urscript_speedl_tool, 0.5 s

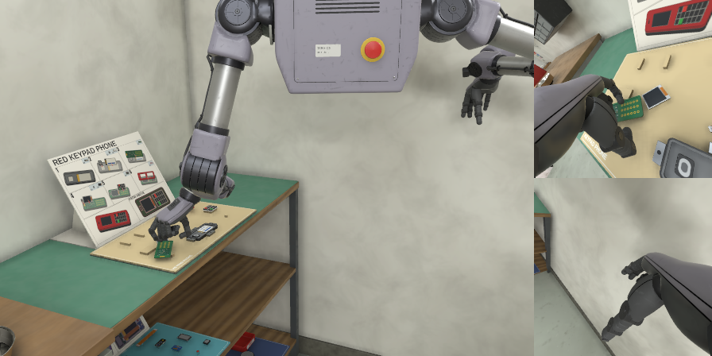R 631 303 1554, 0 100 0, 6 0 100, 96, tips 15 -12 123, 26 105 124, 5 106 125, -16 106 122, -40 102 103. L -294 617 1367, 0 100 0, 90 0 43, 28, tips 16 -17 108, 24 -76 110, 5 -44 74, -11 -40 66, -27 -37 60. Base. Camera 648, -1 30 95, 100 2 0

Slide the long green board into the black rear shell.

speedl(in_tool([0.000, 0.000, 0.000, 0.00, 0.00, 0.00]), a=5) # right
rq_move(0) # right
set_thumb([0.000, 0.000, 0.000]) # right
set_index([0.000, 0.000, 0.000]) # right
set_middle([0.000, 0.000, 0.000]) # right
set_ring([0.000, 0.000, 0.000]) # right
set_little([0.000, 0.000, 0.000]) # right
speedl(in_tool([-0.032, -0.052, 0.003, -0.02, -0.01, 0.35]), a=5) # left
rq_move(179) # left
set_thumb([0.000, 0.000, 0.000]) # left
set_index([0.000, 0.000, 0.000]) # left
set_middle([0.000, 0.000, 0.000]) # left
set_ring([0.000, 0.000, 0.000]) # left
set_little([0.000, 0.000, 0.000]) # left
set_base([0.000, 0.000, 0.000])
